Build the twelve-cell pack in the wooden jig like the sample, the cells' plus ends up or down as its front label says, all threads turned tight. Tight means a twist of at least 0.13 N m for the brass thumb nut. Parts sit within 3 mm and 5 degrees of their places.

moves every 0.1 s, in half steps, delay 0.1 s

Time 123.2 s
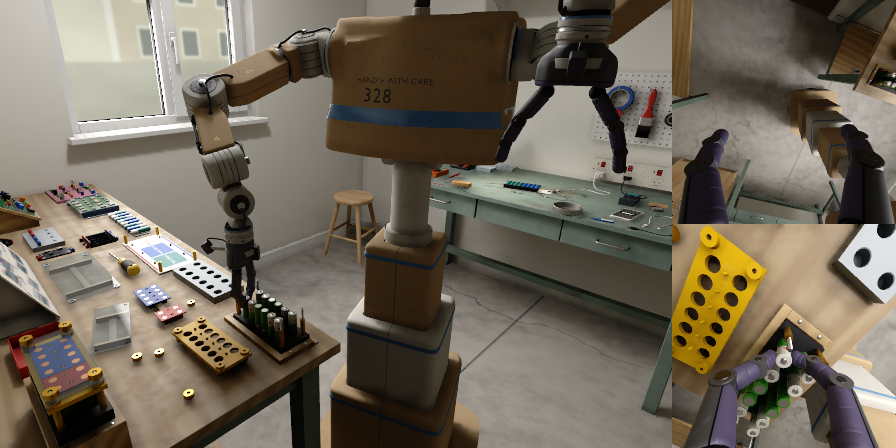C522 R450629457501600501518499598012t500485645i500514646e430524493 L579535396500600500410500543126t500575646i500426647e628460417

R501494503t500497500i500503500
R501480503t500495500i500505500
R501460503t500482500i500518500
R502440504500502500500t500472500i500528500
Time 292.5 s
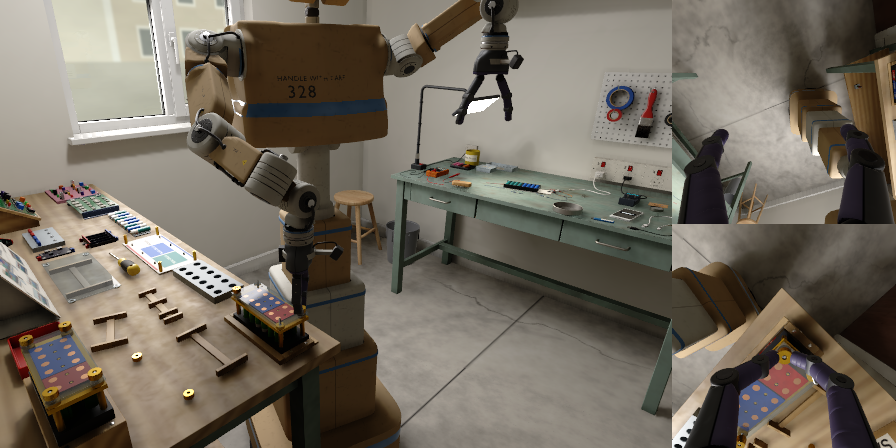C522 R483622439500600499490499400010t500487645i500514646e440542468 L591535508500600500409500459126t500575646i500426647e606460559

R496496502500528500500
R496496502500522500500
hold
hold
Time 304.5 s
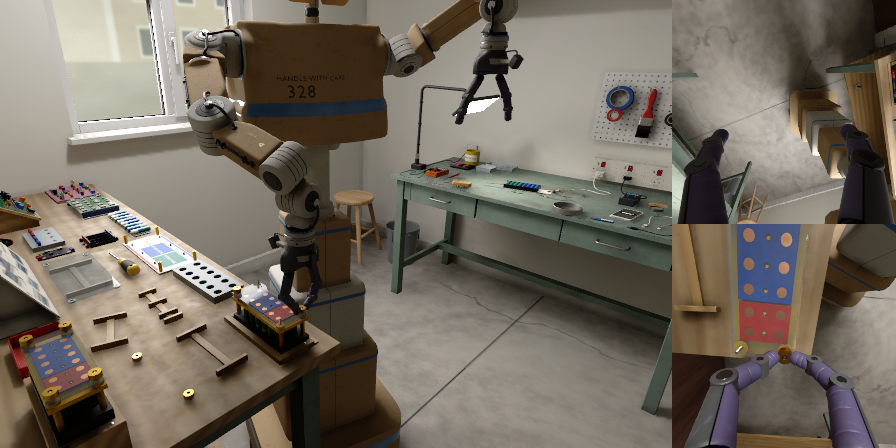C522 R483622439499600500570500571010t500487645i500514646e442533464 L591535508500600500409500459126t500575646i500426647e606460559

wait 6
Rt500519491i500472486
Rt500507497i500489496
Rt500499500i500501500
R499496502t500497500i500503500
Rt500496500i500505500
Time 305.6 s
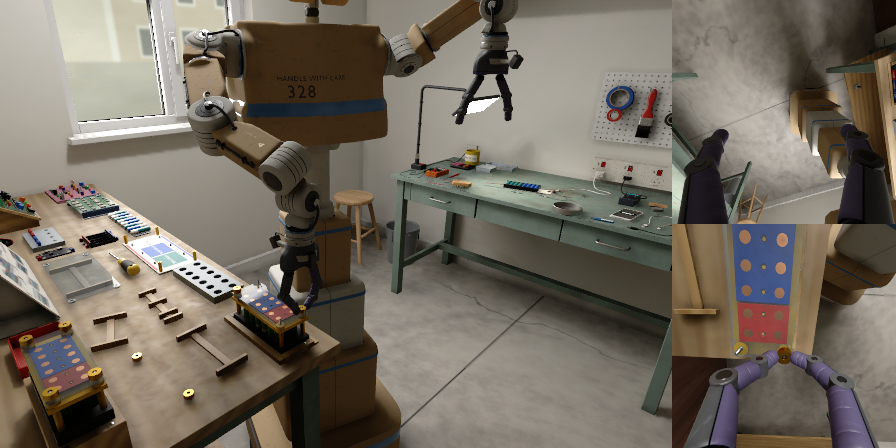C522 R483622439499600500571500571012t500485646i500515646e441533464 L591535507500600500409500459126t500575646i500426647e606460559

hold
Ri500502500
Rt500497500i500502500
hold
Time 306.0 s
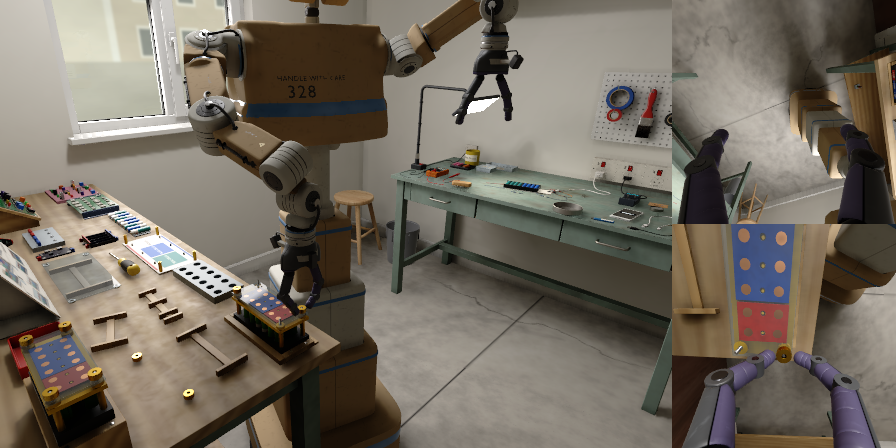C522 R484622438499600500571500570021t500482646i500519646e442533464 L591535507500600500409500459126t500575646i500426647e606460559

hold
Rt500499500
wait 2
R495498504498496499500t500504500i500496500
R494498506498490499500
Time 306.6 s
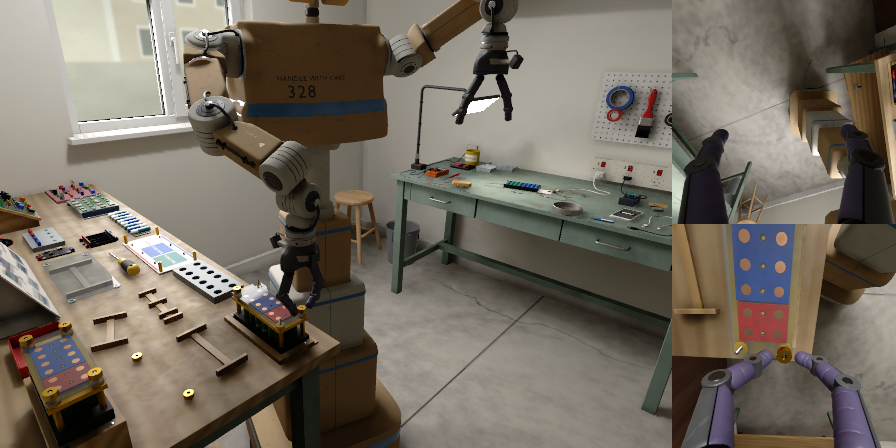C522 R484622438499600500571500570024t500479646i500520646e442533464 L591535507500600500409500459126t500575646i500426647e606460559

R494496506500486500500t500504500
R498496503500486500500t500504500i500496500
R499496502500490500500t500504500i500496500
Rt500501500i500499500
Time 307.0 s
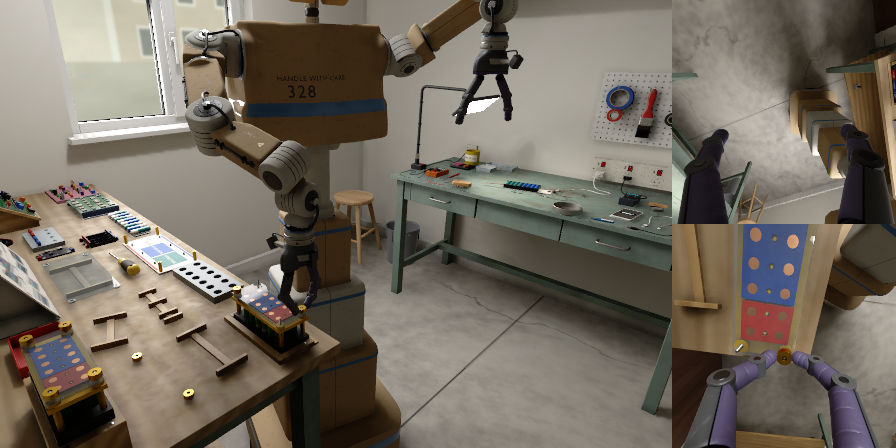C522 R483622439499600500564501577015t500484646i500516646e440533463 L591535507500600500409500459126t500575646i500426647e606460559

Rt500507497i500488495
R498498503500502500500t500516492i500475488
Rt500523488i500467481
R498496503500504500500
R498496503500516500500t500522489i500468482
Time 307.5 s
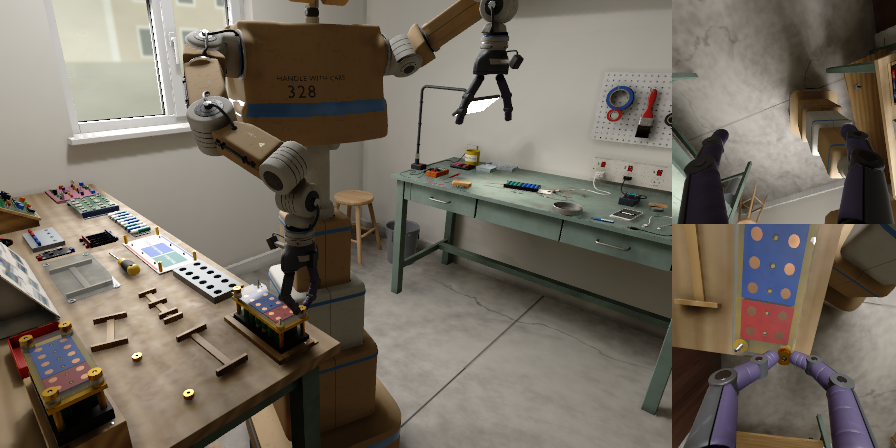C522 R483622439499600500564501577011t500486645i500514645e441533463 L591535507500600500409500459126t500575646i500426647e606460559

R498496503500530500500
R498496503501536498500
R498496503501534498500
R499496502498524499500
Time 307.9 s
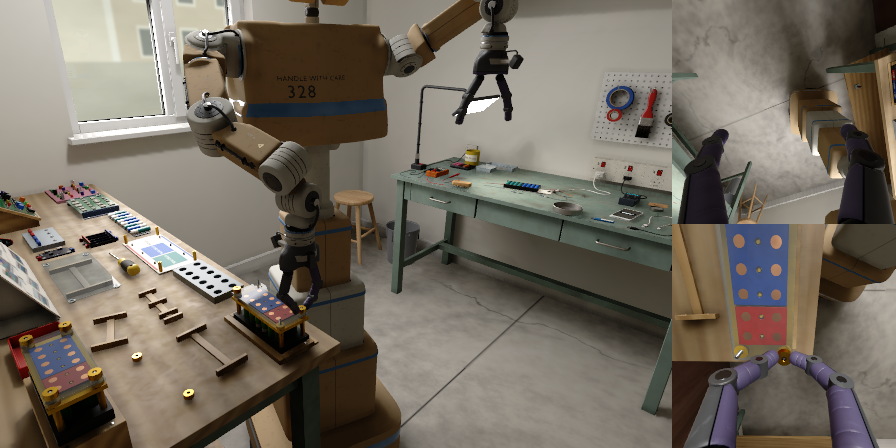C522 R483622439499600500576500565011t500486645i500513645e441534464 L591535507500600500409500459126t500575646i500426647e606460559

hold
hold
R499496497500498500500t500516492i500476488
Rt500506498i500491497
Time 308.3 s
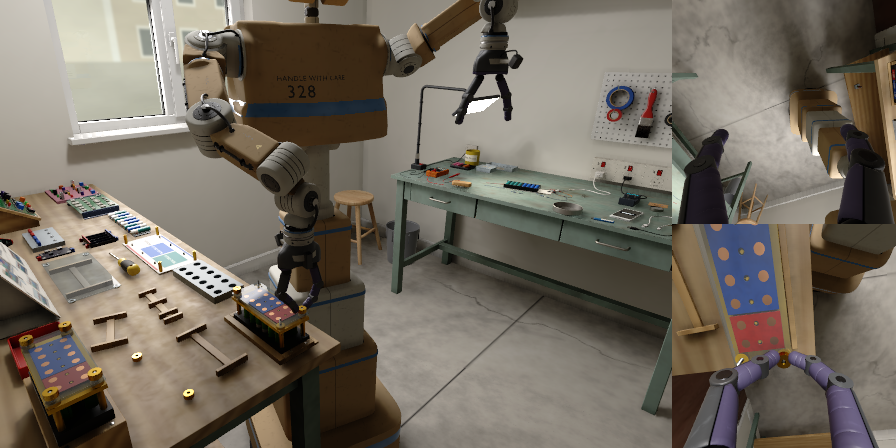C522 R483622439499600500583500556008t500487645i500512645e440535464 L591535508500600500409500459126t500575646i500426647e606460558

Rt500499500i500501500
R498492499t500497500i500503500
R498472499498502499500t500495500i500504500
R488452497498498499500t500492500i500507500e481472481
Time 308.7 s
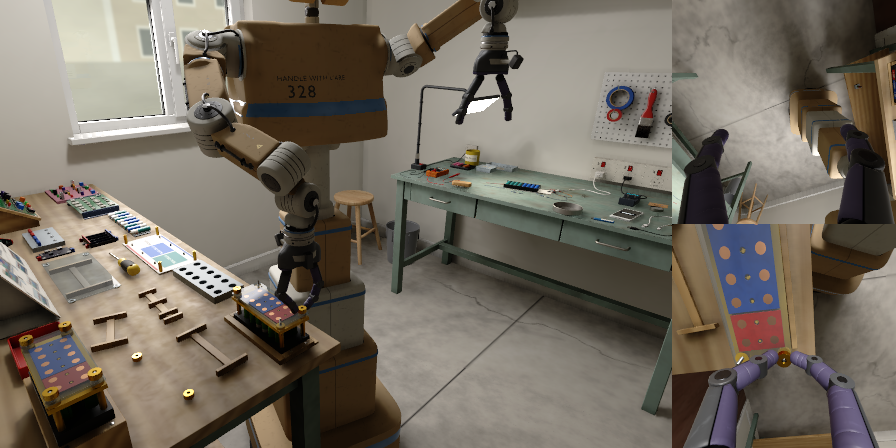C522 R483622439499600501582500557013t500485645i500515646e441534464 L591535507500600500409500459126t500575646i500426647e606460558

R452456494500482500500i500507501e450464474
R415472489500466500500e422462470
R396486485500458500500t500498501e409460476
R389494485502456501500e414458484
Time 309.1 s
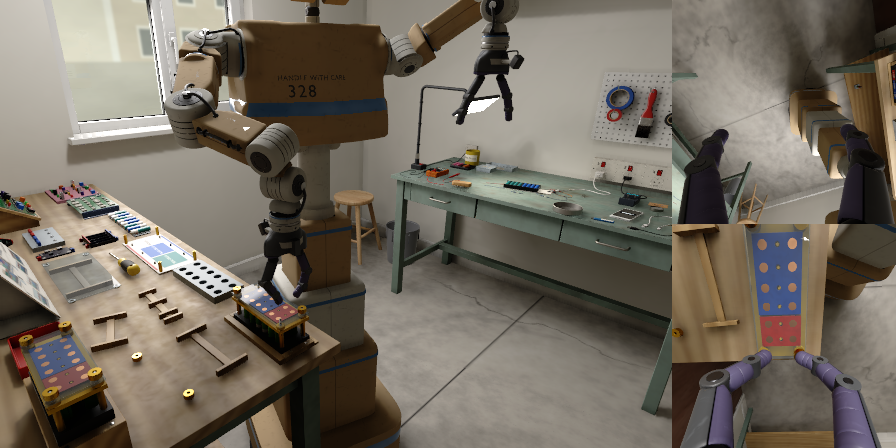C522 R474614437500600499575501567028t500477645i500522646e429528459 L591535507500600500409500459126t500575646i500426647e606460559

R387496484503454499500e415462492
R390498483503456499500e419472501
R388498482500456500500
R393498483500456500500
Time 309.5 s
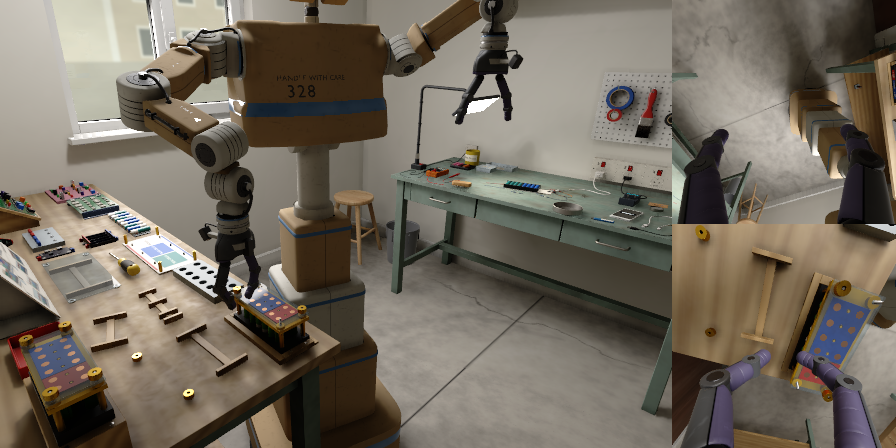C522 R453614433500600500552500585029t500476646i500522647e409520457 L590535507500600500409500459126t500575646i500426647e606460559

R391496481500456500500
R391496481500456500500
R390498483500456500500
R393498483499454502500
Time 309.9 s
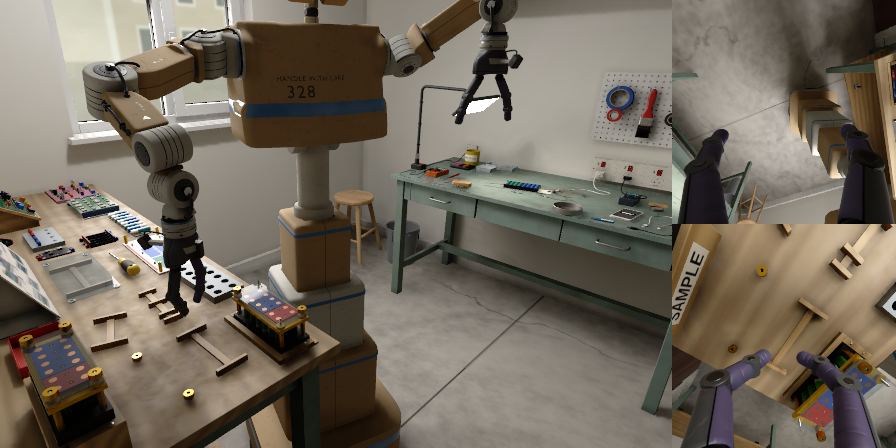C522 R427614429500600500518500598029t500476646i500522647e394516461 L590535507500600500409500459126t500575646i500426647e606460559

R401502485499454502500
R411512487500456500500
R435530490500472500500
R463548496
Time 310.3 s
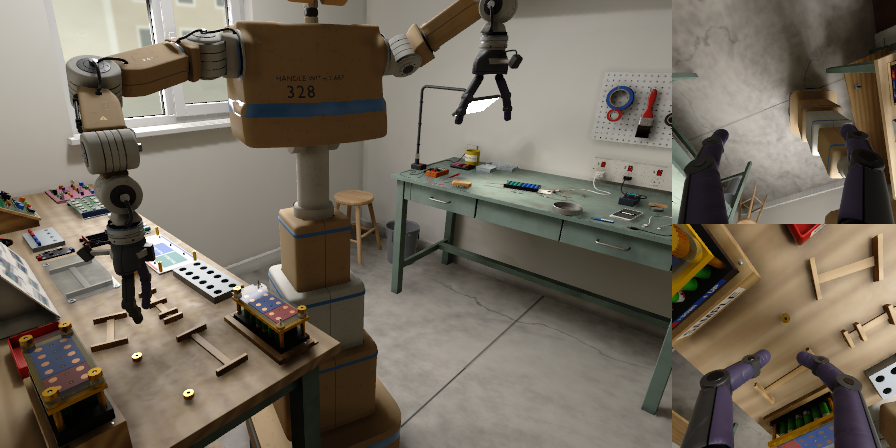C522 R405616425500600501485499599029t500476646i500522647e385515465 L590535507500600500409500459126t500575646i500426647e606460559

R486560500497498501500
R499560502
R502552504
R501544503
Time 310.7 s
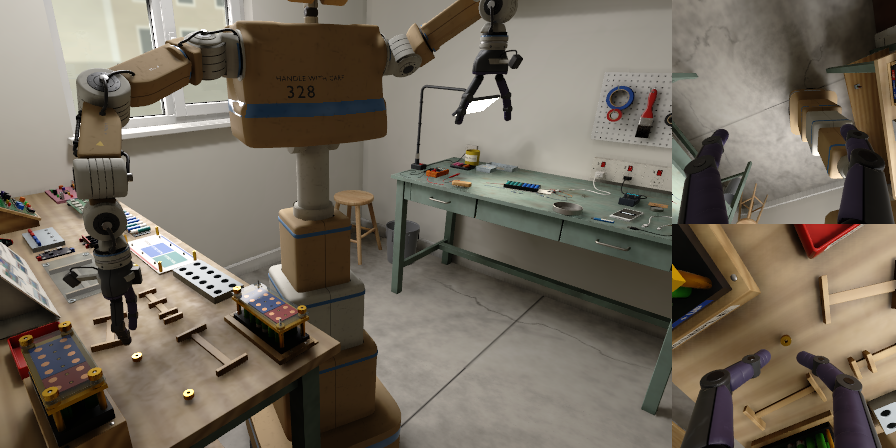C522 R400628423500600500480500598029t500476646i500522647e390522464 L590535507500600500409500459126t500575646i500426647e606460558

R501524503
hold
hold
hold
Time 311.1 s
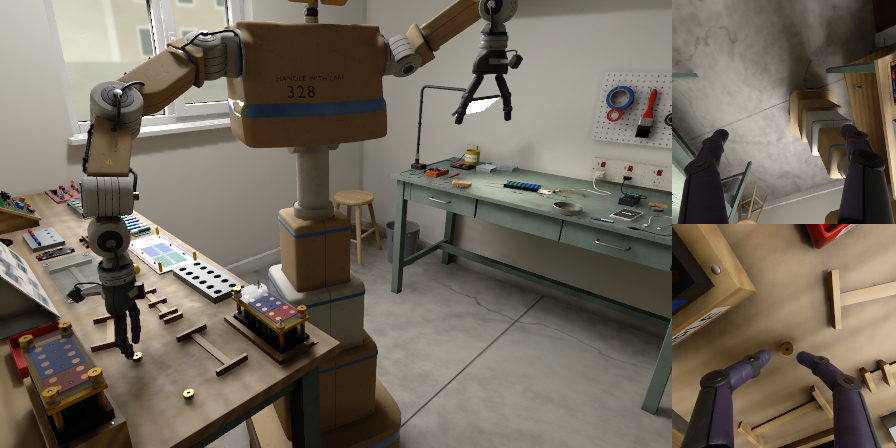C522 R400634423500600500480500598029t500476646i500522647e394527464 L590535507500600500409500459126t500575646i500426647e606460559

hold
hold
R503496502
hold
R502496504
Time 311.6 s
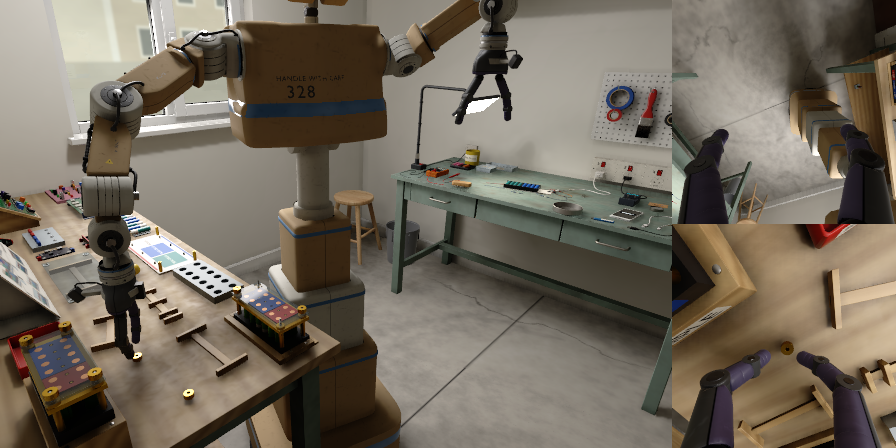C522 R400634423500600500480500598029t500476646i500522647e394527464 L590535507500600500409500459126t500575646i500426647e606460559

hold
hold
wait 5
R500512507
R500526512
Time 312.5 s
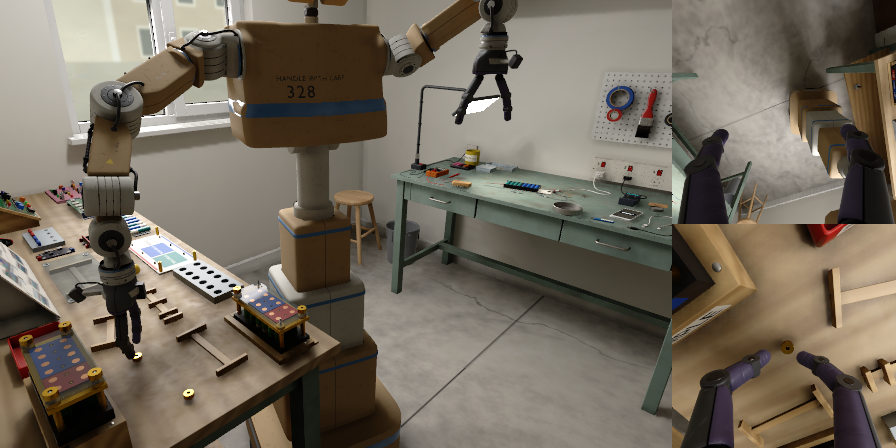C522 R400635423500600500480500598029t500476646i500522647e394527464 L590535507500600500409500459126t500575646i500426647e606460559

R501528510
R501522506
R500512504
hold
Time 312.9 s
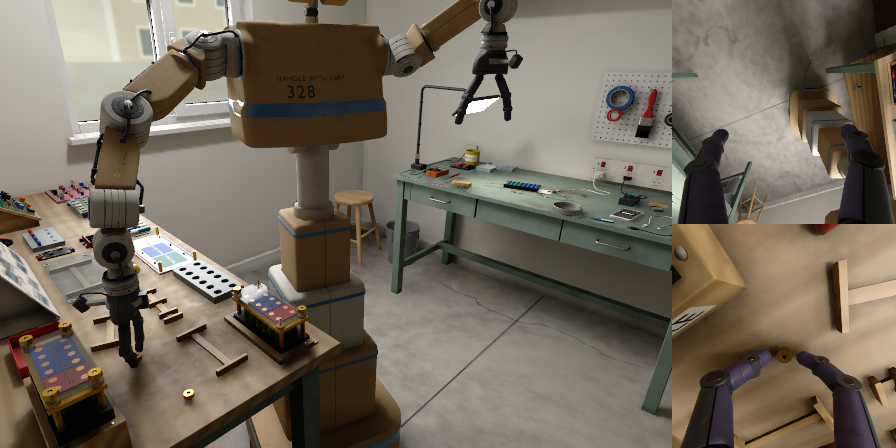C522 R400641425500600500480500598029t500476646i500522647e397531465 L590535507500600500409500459126t500575646i500426647e606460559

R501498503
hold
hold
R500496504500498500500t500506500i500495500
hold
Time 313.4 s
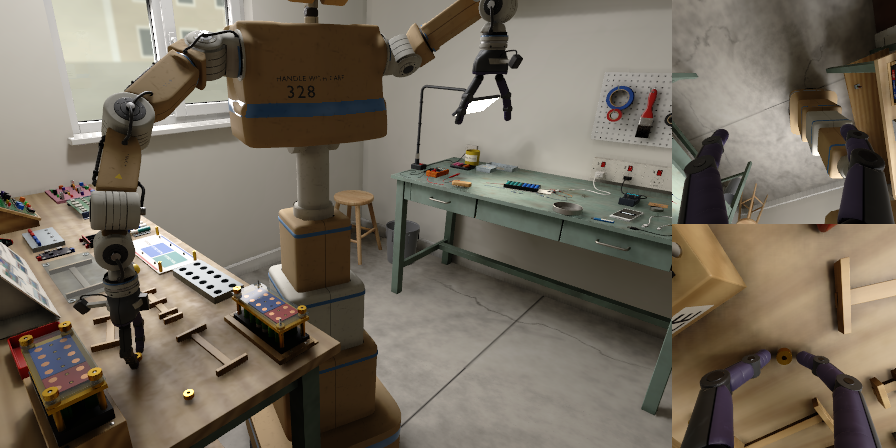C522 R400641425500600500480500598029t500476646i500522647e398532465 L590535507500600500409500459126t500575646i500426647e606460559

Rt500506500i500495500
Rt500506500i500495500
R501496503500502500500t500506500i500495500
Rt500506500i500495500
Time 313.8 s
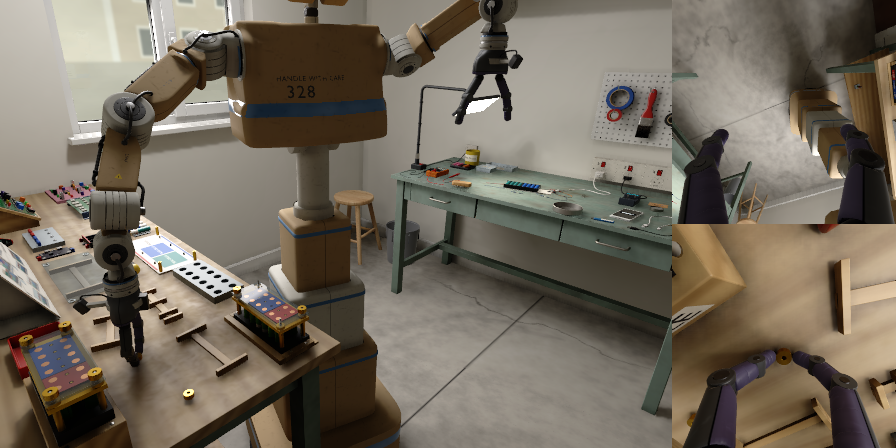C522 R400641425500600500479500598017t500483646i500517647e398532465 L590535507500600500409500459126t500575646i500426647e606460559

Rt500502499i500497499
R500494504t500505497i500492496
R500476504t500508496i500487494
R501450503t500509496i500487494
